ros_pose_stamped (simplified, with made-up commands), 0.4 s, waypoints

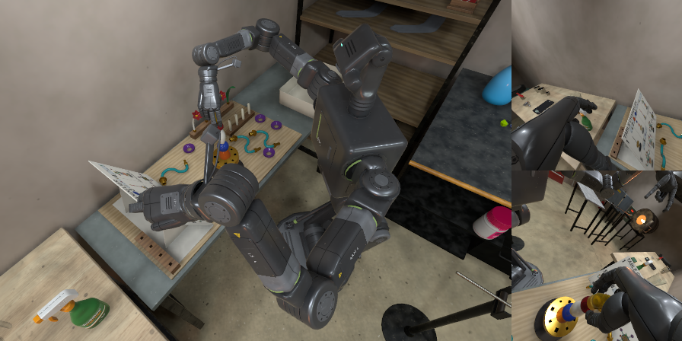R 406 -205 1181, 0 0 -100, 10 99 0, 31, tips 15 24 124, 24 69 125, 7 69 125, -10 40 66, -22 39 59. L 502 247 1386, 16 -44 -88, -99 -3 -16, 96, tips 15 12 123, 23 -106 124, 6 -106 125, -10 -40 66, -22 -39 60. Base. Camera 346 559 1876, -5 -59 -80, -99 14 -4
right_pose: {position: {x: 0.4059, y: -0.2053, z: 1.1813}, orientation: {x: 0.051, y: 0.999, z: 0.002, w: 0.001}}
right_gripper: {position: 0.0306}
right_thumb: {thumb_x: 0.0152, thumb_y: 0.0236, thumb_z: 0.1245}
right_index: {index_x: 0.0237, index_y: 0.0690, index_z: 0.1252}
right_middle: {middle_x: 0.0066, middle_y: 0.0693, middle_z: 0.1253}
right_ring: {ring_x: -0.0098, ring_y: 0.0402, ring_z: 0.0660}
right_little: {little_x: -0.0217, little_y: 0.0391, little_z: 0.0594}
left_pose: {position: {x: 0.5020, y: 0.2468, z: 1.3862}, orientation: {x: 0.683, y: -0.689, z: 0.219, w: 0.104}}
left_gripper: {position: 0.0960}
left_thumb: {thumb_x: 0.0151, thumb_y: 0.0123, thumb_z: 0.1230}
left_index: {index_x: 0.0232, index_y: -0.1056, index_z: 0.1243}
left_middle: {middle_x: 0.0059, middle_y: -0.1062, middle_z: 0.1253}
left_ring: {ring_x: -0.0102, ring_y: -0.0402, ring_z: 0.0663}
left_little: {little_x: -0.0217, little_y: -0.0390, little_z: 0.0601}
base: {forward: 0.0000, left: 0.0000, turn_left: 0.000}

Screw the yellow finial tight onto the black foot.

right_pose: {position: {x: 0.4065, y: -0.2052, z: 1.1810}, orientation: {x: 0.051, y: 0.999, z: 0.002, w: 0.001}}
right_gripper: {position: 0.0078}
right_thumb: {thumb_x: 0.0158, thumb_y: 0.0360, thumb_z: 0.1222}
right_index: {index_x: 0.0233, index_y: 0.0634, index_z: 0.1243}
right_middle: {middle_x: 0.0062, middle_y: 0.0625, middle_z: 0.1236}
right_ring: {ring_x: -0.0098, ring_y: 0.0401, ring_z: 0.0646}
right_little: {little_x: -0.0211, little_y: 0.0391, little_z: 0.0584}
left_pose: {position: {x: 0.5028, y: 0.2470, z: 1.3858}, orientation: {x: 0.683, y: -0.689, z: 0.219, w: 0.104}}
left_thumb: {thumb_x: 0.0150, thumb_y: 0.0120, thumb_z: 0.1231}
left_index: {index_x: 0.0231, index_y: -0.1056, index_z: 0.1242}
left_ring: {ring_x: -0.0102, ring_y: -0.0404, ring_z: 0.0666}
left_little: {little_x: -0.0214, little_y: -0.0390, little_z: 0.0601}
